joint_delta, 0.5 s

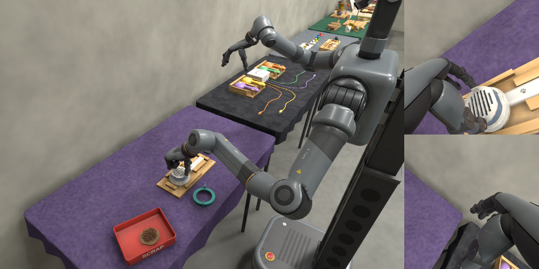R joints 42 50 -28 124 43 -98 54, 572 -166 335, 0 0 -100, 100 0 0, 96, tips 17 -13 122, 29 106 124, 6 107 125, -18 107 121. L joints 1 51 -20 110 24 -60 41, 547 343 74, 0 0 -100, -99 -11 0, 36, tips 16 -10 123, 26 -79 125, 6 -45 63, -14 -42 57. Torso joints 676. Camera 55 984 825, 42 -70 -58, -85 -53 2

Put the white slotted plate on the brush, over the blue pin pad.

L500495495492494508500485t502490499i499510499m500500500r500499500
